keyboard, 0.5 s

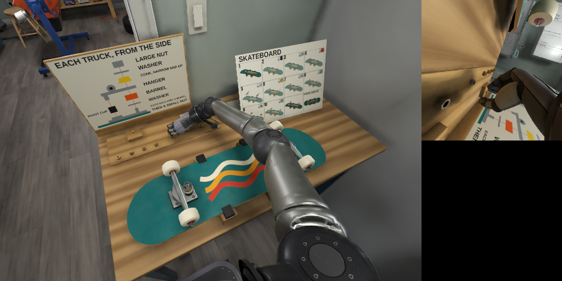R -155 582 516, -65 61 45, -57 -1 -82, 13, tips 12 21 104, 13 57 105, 5 37 62, -8 34 55. Base. Head -25 52. Camera 636, 0 79 62, 100 0 0

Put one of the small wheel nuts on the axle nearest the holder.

> a6 f38 s8
